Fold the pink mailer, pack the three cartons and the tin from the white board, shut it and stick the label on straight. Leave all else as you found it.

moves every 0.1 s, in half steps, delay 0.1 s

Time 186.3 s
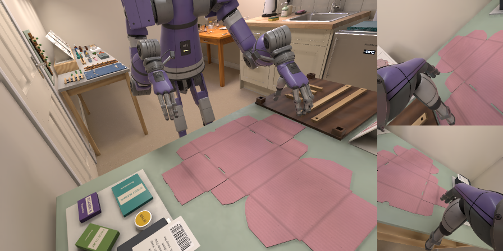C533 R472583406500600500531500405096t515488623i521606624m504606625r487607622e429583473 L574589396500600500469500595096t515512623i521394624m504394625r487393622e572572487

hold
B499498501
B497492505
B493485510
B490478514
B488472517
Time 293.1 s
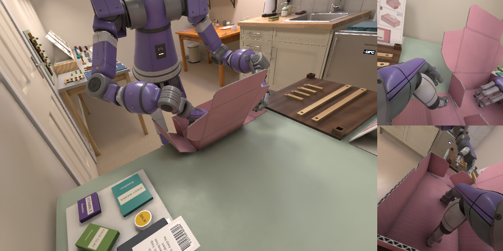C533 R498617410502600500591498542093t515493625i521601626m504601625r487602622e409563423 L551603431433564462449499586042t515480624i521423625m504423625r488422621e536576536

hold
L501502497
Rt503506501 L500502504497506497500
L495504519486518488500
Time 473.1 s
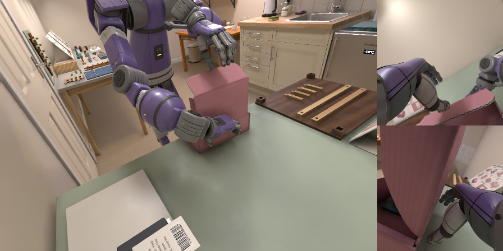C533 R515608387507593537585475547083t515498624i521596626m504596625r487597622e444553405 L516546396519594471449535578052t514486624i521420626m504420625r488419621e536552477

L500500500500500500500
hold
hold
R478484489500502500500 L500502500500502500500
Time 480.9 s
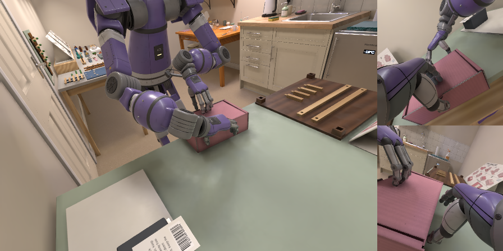C533 R513608389510593536588475540083t516498624i521596625m504596625r487597622e435558407 L499600427508598484454518587051t515486624i522420626m504421625r488419621e532574512

hold
R490480487t500495500i500505500m500505500r500505500 L500480500m499500501
R481460475498502501500 L504460500502504499500e513488484
R471448473496506500500 L528454504502518499500m500499500e546472501
R464448480494512500500 L551464509504534500500e577454529
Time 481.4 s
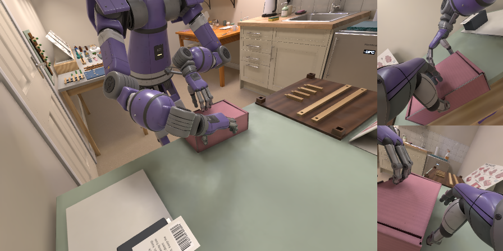C533 R511604386511593535588475539091t515494624i521601625m504600625r487600622e433557406 L499596427508598484455517587051t515487624i522420626m504421626r488419621e533573511

R450444490486524503500 L565470516504544500500m500499500e592440549
R441440498481534506500 L568472517504546500500m500499500
R433440506478538505500 L568472517504548500500
R431434507476540504500e372474510 L573470515504550500500
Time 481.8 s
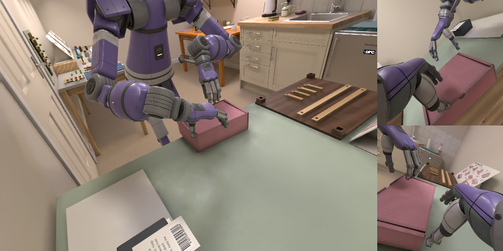C533 R502592383513596524594481527093t515493624i521601625m504601625r487601622e415558405 L511590430504599486481514597052t515487624i522420626m504420625r488419621e550562519

R434436508477540503500 L571472516505548502500
R436436507477540503500 L576472516507548501500
R457458507486526502500 L576472516506550500500
R484482504 L571472516504548500500
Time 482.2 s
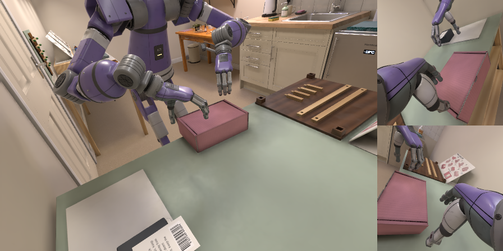C533 R488579383514599502599486501093t515493624i521601625m504601625r487601622e390551407 L526584434499599490516510598052t515487624i522420626m504420625r488419621e563544529

L547482509503530503500
L520492502501512502500
hold
R498500501
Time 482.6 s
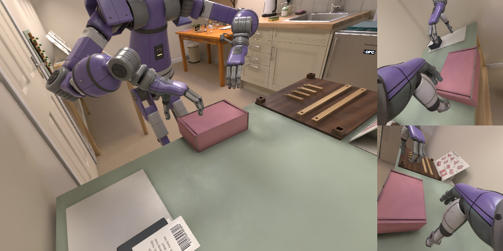C533 R486577384514599500599486497093t515493624i521601625m504601625r487601622e387549408 L536580436497600492538509592052t515487624i522420626m504420625r488419621e567535533

hold
hold
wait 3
B500499501
B499496505
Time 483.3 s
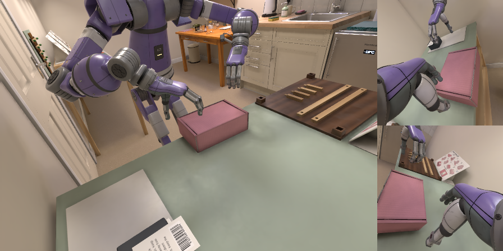C533 R485577384514599500599486497093t515493624i521601625m504601625r487601622e387549408 L536579436497600492538509592052t515487624i522420626m504420625r488419621e567535533

B498490511
L497500499 B498485517
B497480523
B497475529
